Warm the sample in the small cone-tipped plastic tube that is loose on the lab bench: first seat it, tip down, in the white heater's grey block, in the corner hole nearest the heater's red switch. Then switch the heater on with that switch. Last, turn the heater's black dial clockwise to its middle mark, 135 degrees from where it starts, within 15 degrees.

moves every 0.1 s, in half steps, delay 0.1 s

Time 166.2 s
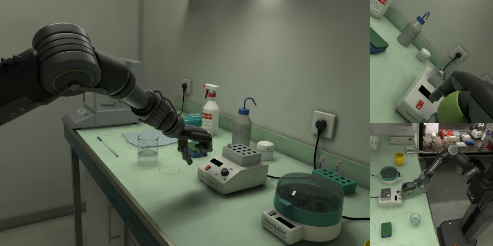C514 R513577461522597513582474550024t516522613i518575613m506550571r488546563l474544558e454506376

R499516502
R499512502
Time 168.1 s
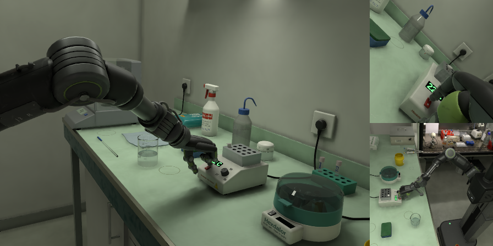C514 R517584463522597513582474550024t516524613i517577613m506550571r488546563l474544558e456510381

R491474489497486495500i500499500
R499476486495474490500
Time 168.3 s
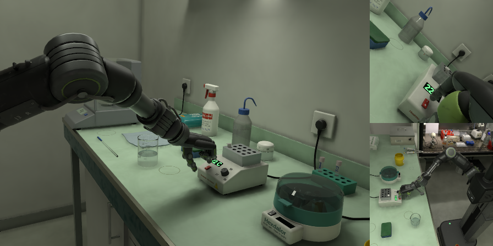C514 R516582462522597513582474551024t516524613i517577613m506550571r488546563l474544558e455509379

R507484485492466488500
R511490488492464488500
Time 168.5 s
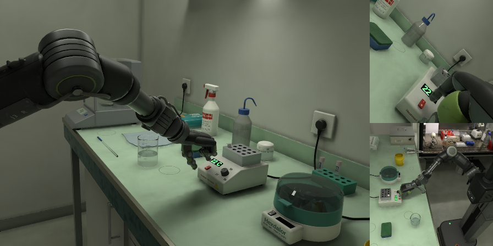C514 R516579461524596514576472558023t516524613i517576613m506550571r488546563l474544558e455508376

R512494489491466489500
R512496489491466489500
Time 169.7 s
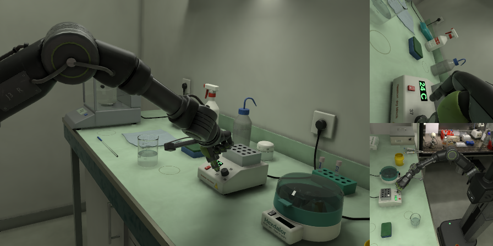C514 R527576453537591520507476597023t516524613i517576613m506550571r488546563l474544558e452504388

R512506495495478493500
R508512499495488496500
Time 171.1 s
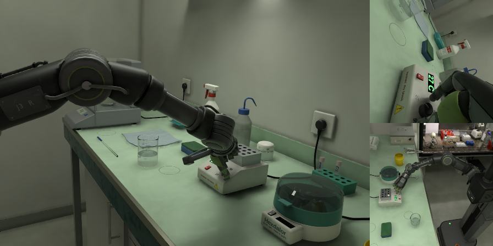C514 R532582453538590523488480597023t516524613i517576613m506550571r488546563l474544558e456514391

Rt500505500i501495500
Rt500511500i501490499
Rt500511500i501489499
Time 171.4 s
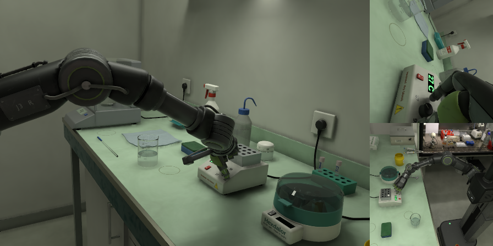C514 R532582453538590523488480597022t516525613i518575613m506550571r488546563l474544558e456514391

Rt500511500i501491499
Rt500504500i500497500
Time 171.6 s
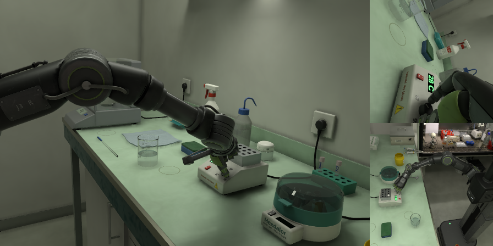C514 R532582453538590523488480597011t516532613i518567613m506550571r488546563l474544558e456514391

Rt501502499i500501500
Rt501506497i500496499m500500498r500500499l500500498
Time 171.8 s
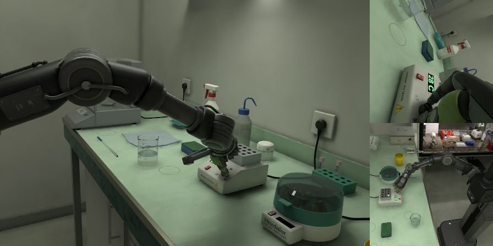C514 R532582453538590523488480597008t516534614i519566613m506550571r488546563l474544558e456513391

Rt501511495i501491498m501500497r500500497l501500498
Rt501512495l501500498
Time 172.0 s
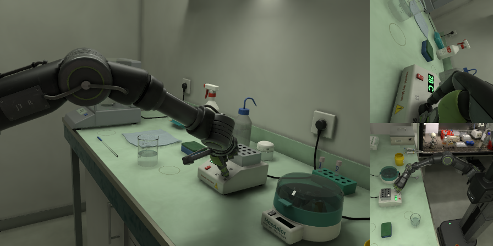C514 R532582453538590523488480597008t516533613i519566613m506550570r488546563l474544558e456514391

Rt502517495i502489497m500500497l501500498
Rr500500498
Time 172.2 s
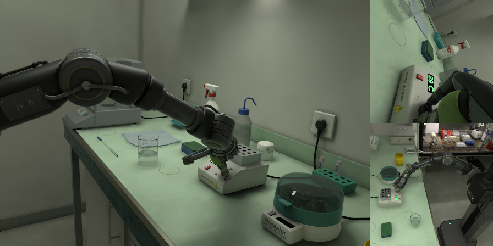C514 R532582453538590523488480597007t516533613i519564612m507550567r488546561l475544556e456514391

Rm500500497r500500498l500500498
Rt502516495r500500498l500500498
R497500500504508501500
R497500500510524506500m500500498r500500498l500500498e500486476
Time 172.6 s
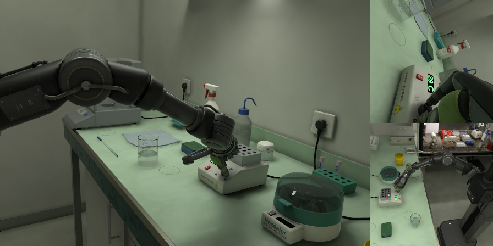C514 R532582453538590523488480597007t516534613i519564612m506550565r488546559l475544554e456514391

R500498500519544511500
R500498500528560514500
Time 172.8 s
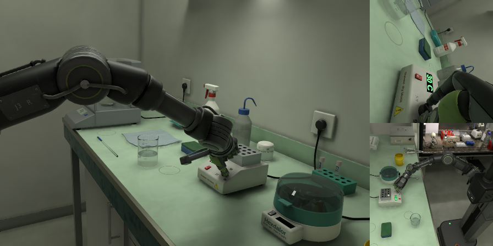C514 R532582453538589523496477597007t515534613i519564612m507550564r488546558l475544553e456512389

R499498502525558514500t504516495m500500498r500501498l500500499
R499500502516540512500
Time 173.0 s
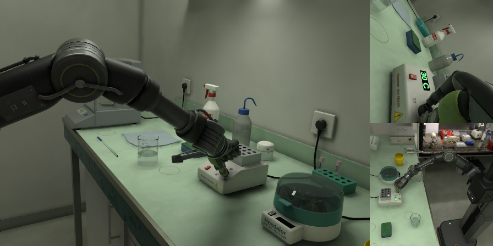C514 R532582453539589524518468593007t515534613i520563612m506550563r488546557l474544552e456510384

R499500502510524506500
R491508508508516507500
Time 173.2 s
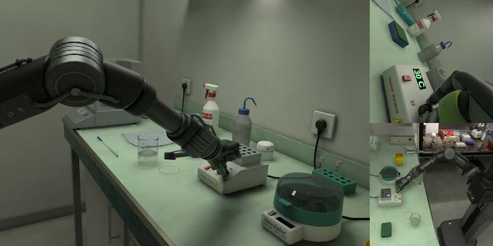C514 R532582453538589523534463586007t515533614i520563612m507550562r488547556l474544552e456511378

R492504506508516507500
R496500502507518504500t506517495i500492498r500501499l500501499e512580434
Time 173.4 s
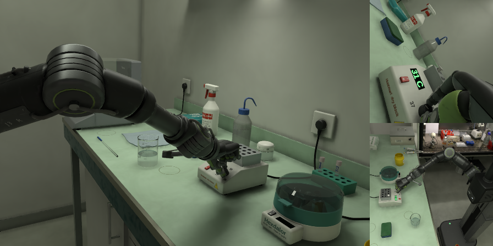C514 R532582453538590523541461583007t514533613i520563612m507550562r488547556l474544552e458515372

R501498498509520502500
R500498500510522504500
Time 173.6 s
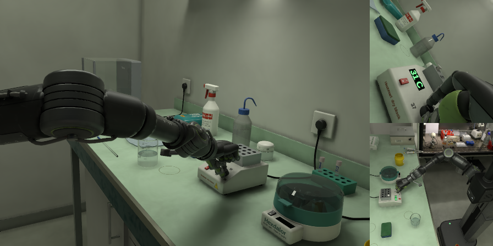C514 R531582453537590523547460579006t513534613i519563612m507550562r488547555l474544551e459523365

R500500500516538509500
R500500500525558514500t506516495i501492498
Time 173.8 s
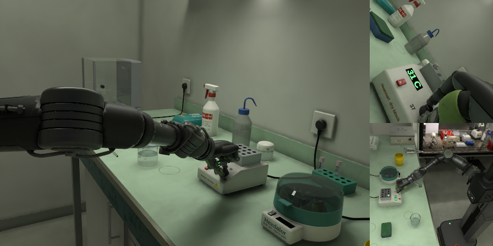C514 R531582453538590523553459574007t515534614i519563612m507550562r488548555l474545551e460528362

R500498500531570516500
R502498501532572518500
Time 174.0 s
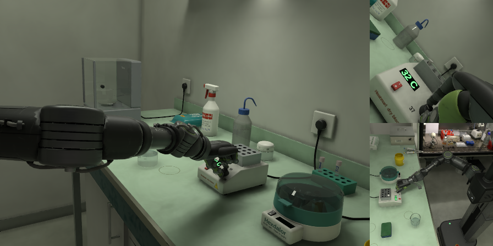C514 R532582453537590523569457558007t516534614i519564612m507550562r488548555l474545551e460533361

R500498503531572516500
R497498503531572516500
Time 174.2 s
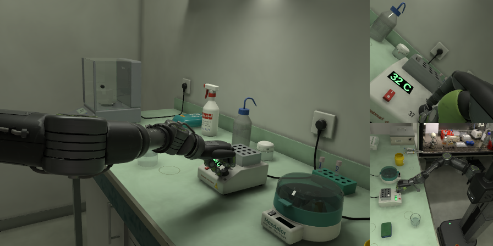C514 R532582453537590523584457533007t518534614i519564612m507550562r488548555l474545551e461536363

R499500504531572516500
R499498504531572516500t502516495
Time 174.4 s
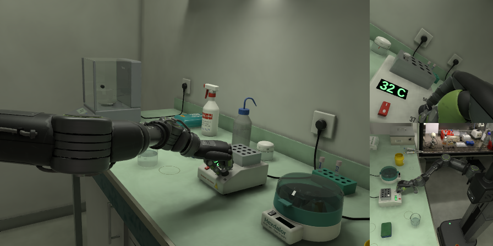C514 R532582453538590523591460506007t518534614i519564612m507550562r488548555l474545551e462537368

R499498504530572518500
R500498503530570518500
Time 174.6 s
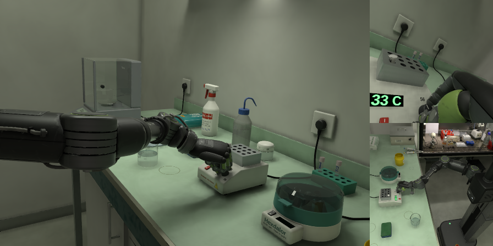C514 R532582453538589523592467477007t518533614i519564612m507550562r488548555l474545551e462538375

R499498504527562515500i501493499
R499498504519550511500t503516495
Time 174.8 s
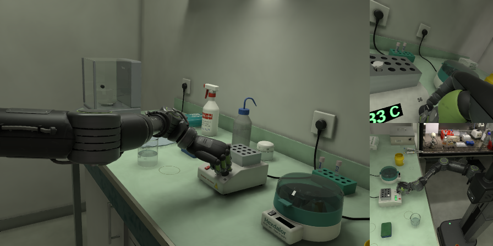C514 R532582453538590524584477451007t517533614i519563612m507550562r488548555l474545551e462538382

R497498503510530506500
Rt504516495i502490498
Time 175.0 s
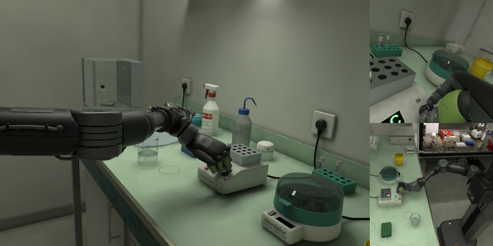C514 R532582453538590523575485435007t516534614i519565613m507550562r488548555l474545551e462538388

hold
R502498501501500498500i501488497
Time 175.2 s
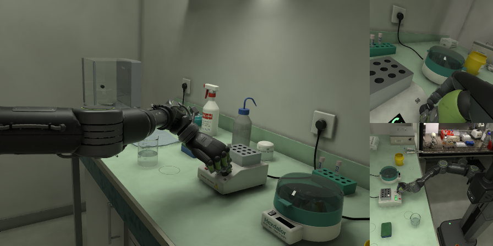C514 R531582453538590523571487431006t516535614i519566613m507550562r488548555l474545551e462538389

hold
Rt503513496i501491498e498512499
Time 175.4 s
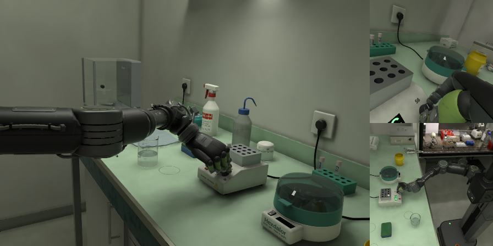C514 R531582453538590523571488431006t517535614i519565613m507550562r488548555l474545551e462538389

Rt501505499i501496500
Rt500499500i501500500
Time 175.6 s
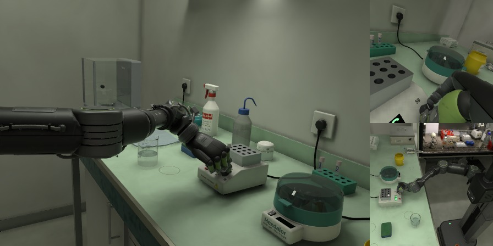C514 R531582453538589523571488431007t516535614i519565613m507550562r488548555l474545551e462539389

Rt500499500i500501500
Rt500499499i500502500
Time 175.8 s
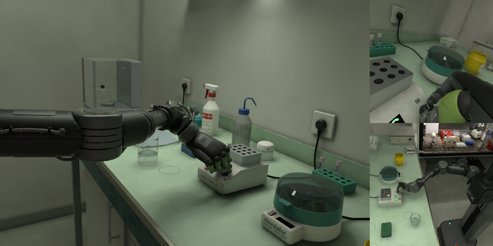C514 R532582453538589523571488431008t516534614i519565613m507550562r488548555l474545551e462540389

Rt501499499i500504500
Rt501496500i500507501m500500501r500500501l500500501
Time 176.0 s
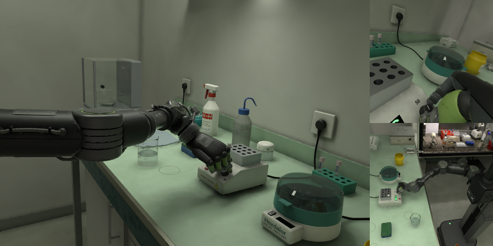C514 R532582453538589523571488431009t516532614i519565613m507550562r488548555l474545551e462540389

Rt501490500i498514501m500500505r500499504l500500502
Rt500486500i497517500r500499503l500499502
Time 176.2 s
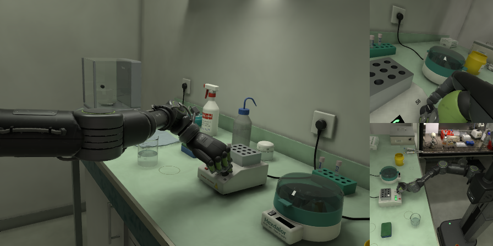C514 R532582453538589523571488431011t517531614i520566613m507550562r488548555l474545551e462540389

Rm500500505r500499505l500499505
Rm500500505l500500503
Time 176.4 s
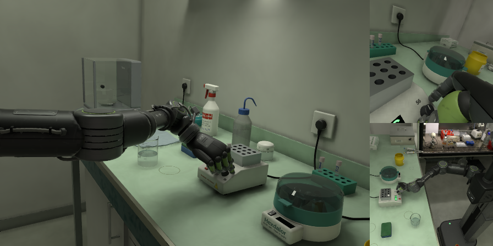C514 R532582453538589523571488431023t517524614i518576613m507550565r488547558l474545552e462540389

Rm500499503r500500503l500500502
Rm500500502r500500503l500500503
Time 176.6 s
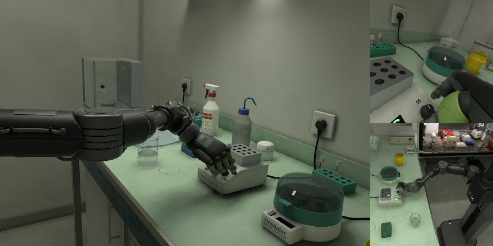C514 R532582453538589523571487431032t517518614i517583613m507550568r488546560l474544555e462540389

Rm500500501
Rr500500502
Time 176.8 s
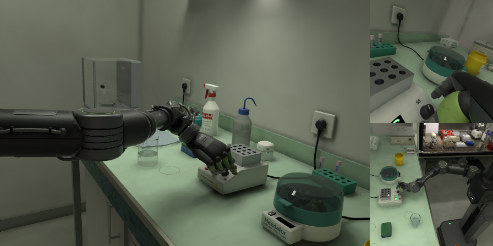C514 R532582453538589523571487431033t516517613i517583613m507549570r488546562l474544556e462540389

hold
hold
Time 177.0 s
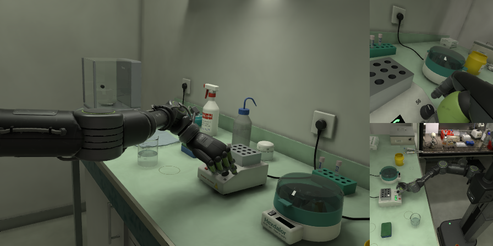C514 R532582453538589523571487431033t516517613i517583613m507549570r488546563l474544558e462540389

R494490498
R490480496
R484466494
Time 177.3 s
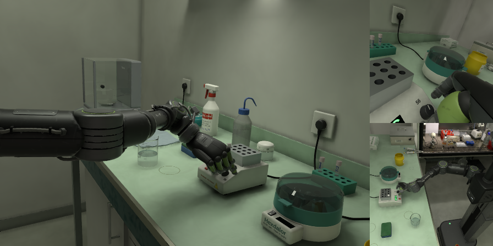C514 R532581453538589523571487431033t516517613i517583613m507549570r488546563l474544558e462540389

R478454492
R476438487
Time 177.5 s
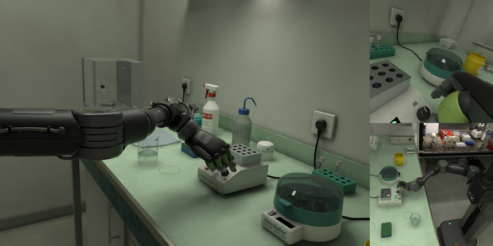C514 R531578452539589523571487431033t516517613i517583613m507549570r488546563l474544558e462538388

R476426487
R479432490e500482484
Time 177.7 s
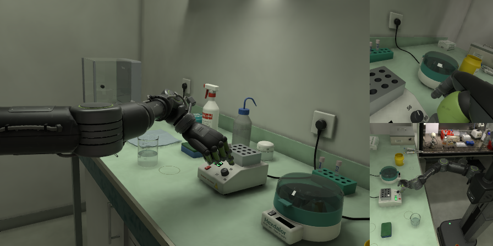C514 R528572451539589523571487431033t516517613i517583613m507549570r488546563l474544558e462535385

R482446493
R490472496
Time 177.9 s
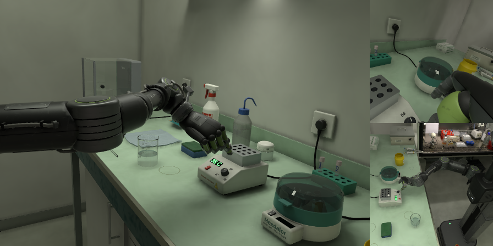C514 R526565450539589524571487431033t516517613i517583613m507549570r488546563l474544558e462533383

R496486499
hold
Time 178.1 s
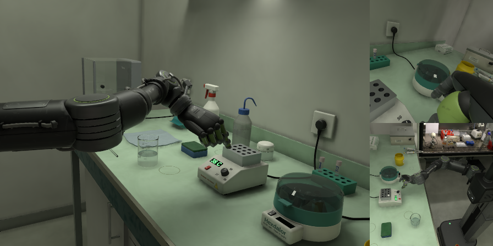C514 R525561449538589523571487431033t516517613i517583613m507549570r488546563l474544558e462532382

hold
hold
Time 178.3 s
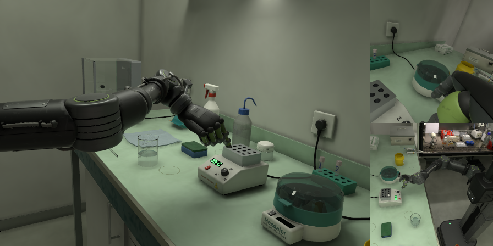C514 R525561449538589523571488431033t516517613i517583613m507549570r488546563l474544558e462532382

R496498502
hold
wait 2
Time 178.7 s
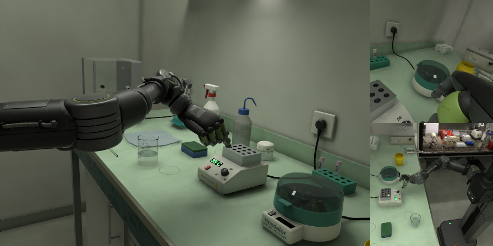C514 R525561449538589523571487431033t516517613i517583613m507549570r488546563l474544558e462532383

hold
hold
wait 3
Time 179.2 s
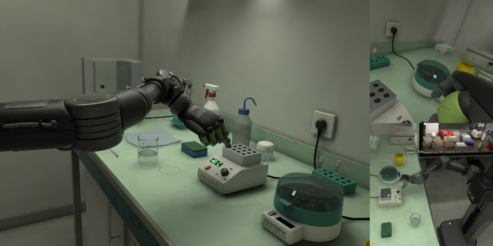C514 R525561449538589523571487431033t516517613i517583613m507549570r488546563l474544558e462532383

hold
hold
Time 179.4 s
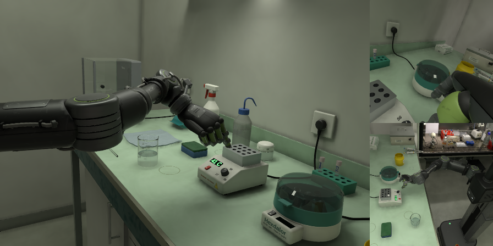C514 R525561449538589523571487431033t516517613i517583613m507549570r488546563l474544558e462532383

hold
hold
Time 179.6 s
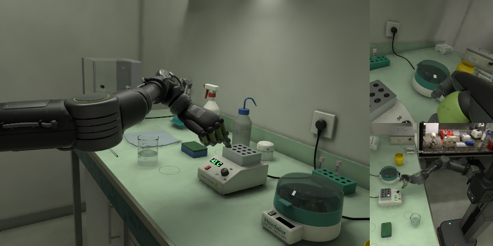C514 R525561449538589523571487431033t516517613i517583613m507549570r488546563l474544558e462532383

done
